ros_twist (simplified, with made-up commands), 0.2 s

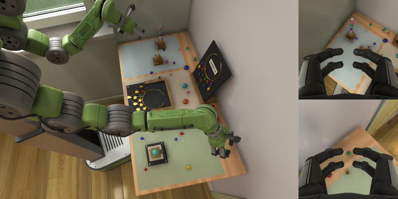R 622 -487 45, 36 -47 -81, -79 -61 1, 20, tips 18 -18 131, 18 18 131, -18 18 131, -18 -18 131. L 497 204 201, 54 20 -82, 34 -94 0, 22, tips 18 19 130, 18 -19 131, -18 -19 131, -18 19 131. Base. Camera 314 -494 804, 11 44 -89, 91 -40 -8

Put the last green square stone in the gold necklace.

right_twist: {linear: {x: 0.048, y: -0.078, z: -0.027}, angular: {x: 0.03, y: 0.00, z: -0.04}}
right_gripper: {position: 0.020}
right_thumb: {thumb_x: 0.000, thumb_y: 0.000, thumb_z: 0.000}
right_index: {index_x: 0.000, index_y: 0.000, index_z: 0.000}
right_middle: {middle_x: 0.000, middle_y: 0.000, middle_z: 0.000}
right_ring: {ring_x: 0.000, ring_y: 0.000, ring_z: 0.000}
left_twist: {linear: {x: 0.001, y: -0.002, z: 0.000}, angular: {x: 0.00, y: 0.00, z: 0.00}}
left_gripper: {position: 0.022}
left_thumb: {thumb_x: 0.000, thumb_y: 0.000, thumb_z: 0.000}
left_index: {index_x: 0.000, index_y: 0.000, index_z: 0.000}
left_middle: {middle_x: 0.000, middle_y: 0.000, middle_z: 0.000}
left_ring: {ring_x: 0.000, ring_y: 0.000, ring_z: 0.000}
cmd_vel: {linear: {x: 0.000, y: 0.000}, angular: {z: 0.00}}
